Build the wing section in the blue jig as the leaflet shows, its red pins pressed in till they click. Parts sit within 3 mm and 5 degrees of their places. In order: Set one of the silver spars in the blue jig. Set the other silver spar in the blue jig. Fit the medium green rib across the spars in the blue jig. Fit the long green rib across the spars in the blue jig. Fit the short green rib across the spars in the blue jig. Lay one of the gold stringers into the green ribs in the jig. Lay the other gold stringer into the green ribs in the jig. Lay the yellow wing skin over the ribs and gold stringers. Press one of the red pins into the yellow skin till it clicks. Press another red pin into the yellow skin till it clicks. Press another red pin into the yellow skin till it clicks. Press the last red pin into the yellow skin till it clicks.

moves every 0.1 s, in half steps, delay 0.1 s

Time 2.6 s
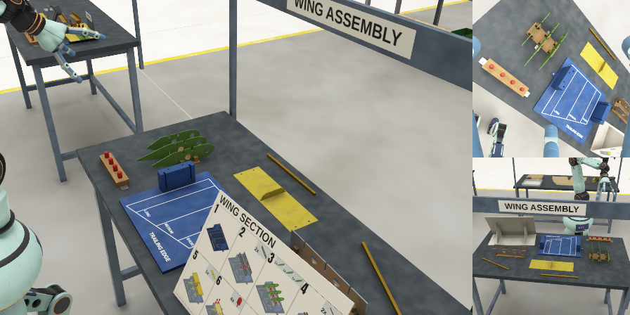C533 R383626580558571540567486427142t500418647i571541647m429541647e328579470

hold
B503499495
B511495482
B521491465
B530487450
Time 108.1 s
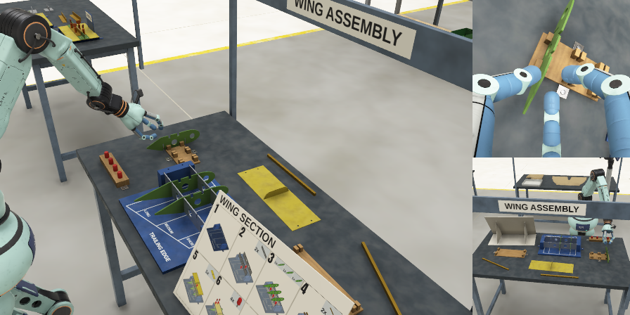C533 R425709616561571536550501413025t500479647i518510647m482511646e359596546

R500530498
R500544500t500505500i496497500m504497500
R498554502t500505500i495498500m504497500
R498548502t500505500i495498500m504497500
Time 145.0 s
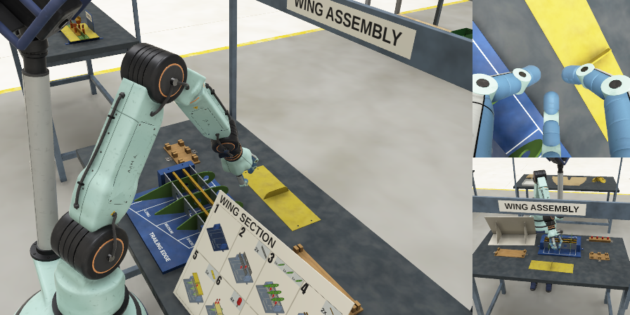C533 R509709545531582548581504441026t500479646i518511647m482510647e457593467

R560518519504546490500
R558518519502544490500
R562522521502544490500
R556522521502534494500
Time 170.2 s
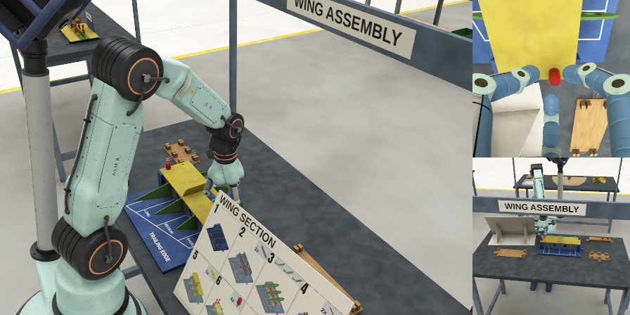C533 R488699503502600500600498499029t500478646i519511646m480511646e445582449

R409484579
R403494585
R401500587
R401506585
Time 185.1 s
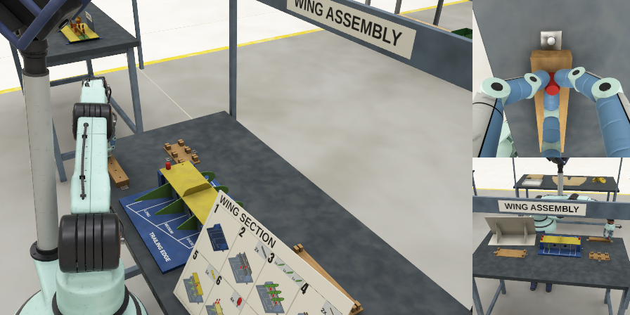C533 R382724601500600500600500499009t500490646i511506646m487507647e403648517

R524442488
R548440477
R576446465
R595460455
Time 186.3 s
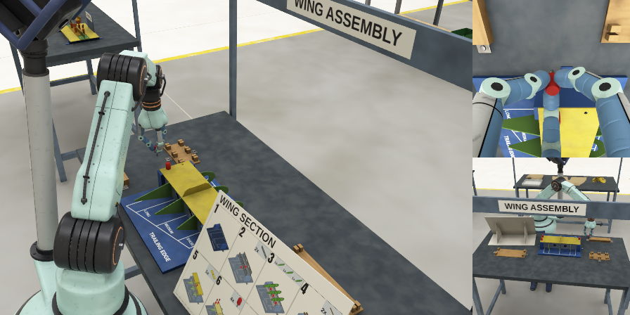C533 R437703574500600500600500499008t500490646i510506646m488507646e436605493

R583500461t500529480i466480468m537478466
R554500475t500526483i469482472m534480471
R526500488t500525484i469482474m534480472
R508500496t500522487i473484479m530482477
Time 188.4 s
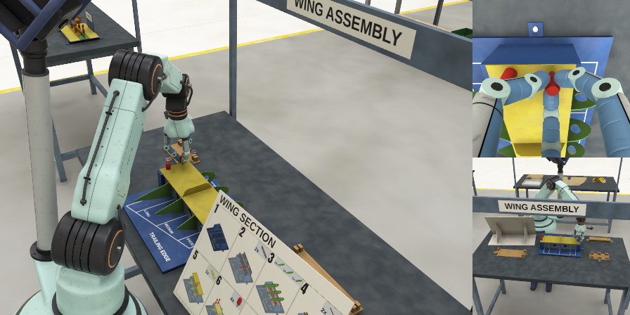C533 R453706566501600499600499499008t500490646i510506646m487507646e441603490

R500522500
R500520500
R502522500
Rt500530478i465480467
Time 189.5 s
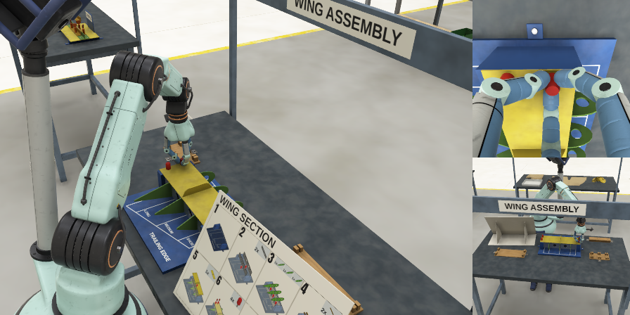C533 R453709566501600499600499499008t500490646i510506646m488507646e441604491

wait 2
R502498500t500517491i480488486m522487486
Rt500501500i499500500m501500500
R502496500t500498500i501501500m498501500
R500494500t500496499i503502499m497502499
R500480500t500490499i508505499m492505499
R500458498t500478499i518511499m483510499
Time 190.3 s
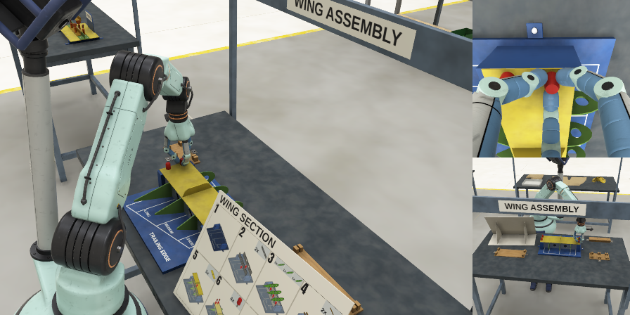C533 R453708566501600499600499499014t500486646i513507646m485508647e441604491

R498432492t500482500i515509501m487508500
R496414482t500490500i509505501m492505500
R493416462t500498501
R489426446
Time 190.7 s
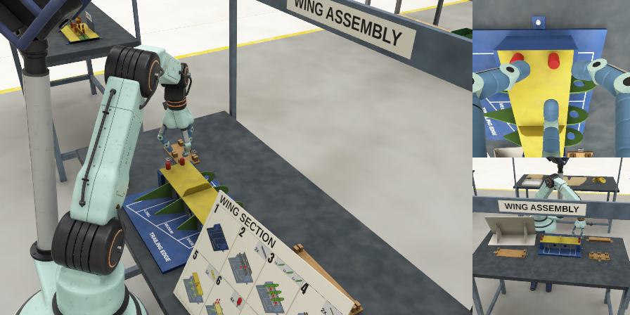C533 R453695564501600499600499499050t500467646i528516646m471517646e440598485

R489450450
R491472460
R496490478m501500500
hold
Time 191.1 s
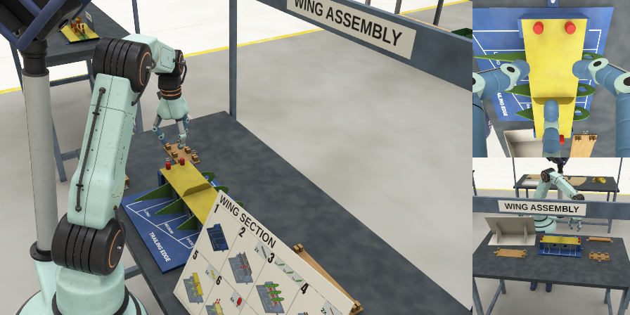C533 R451683553502600500600498499050t500467647i528516646m471517646e438590473

hold
hold
hold
hold
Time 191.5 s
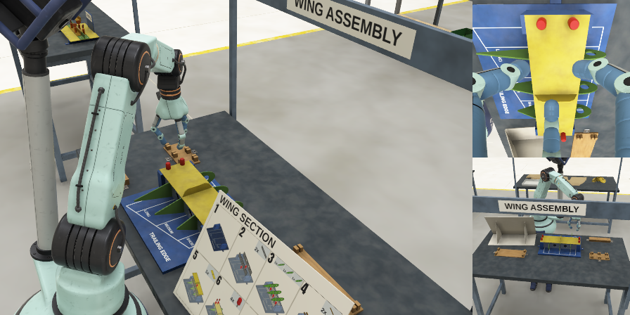C533 R451683553501600499600499499050t500467647i528516646m472517646e438590473

hold
hold
hold
hold
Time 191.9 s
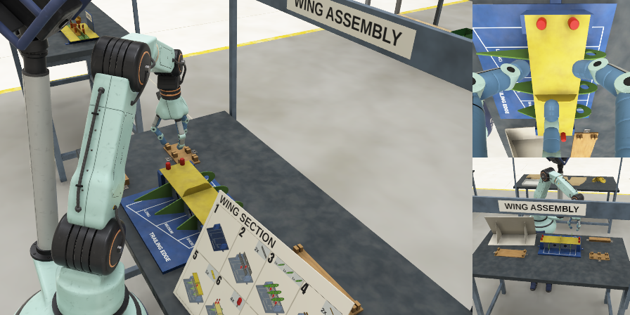C533 R451683553501600499600499499050t500467647i528516646m472517646e438590473

hold
hold
hold
hold
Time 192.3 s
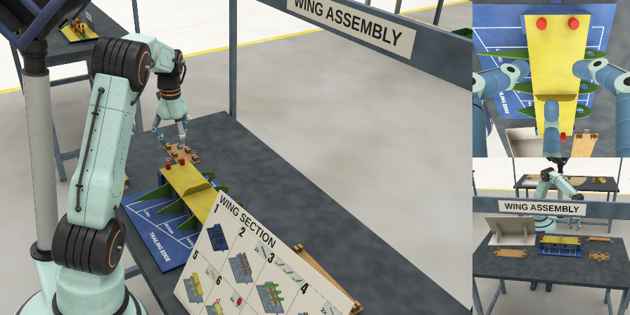C533 R451683553501600499600499499050t500467647i528516646m472517646e438590473

done
